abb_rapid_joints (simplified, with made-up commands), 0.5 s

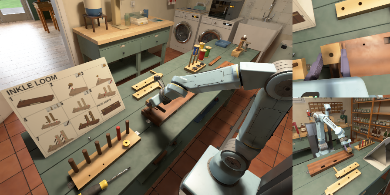R joints -1 0 18 121 -35 30 -147, 495 109 90, 61 0 -79, 0 -100 0, 43. Torso joints 276. Camera 140 576 601, 51 -57 -65, -72 -70 5
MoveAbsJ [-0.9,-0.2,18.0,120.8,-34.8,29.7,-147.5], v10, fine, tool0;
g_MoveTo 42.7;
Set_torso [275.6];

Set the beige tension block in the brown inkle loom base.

MoveAbsJ [-1.0,0.5,18.1,122.2,-37.0,27.6,-144.0], v30, fine, tool0;
g_MoveTo 33.3;
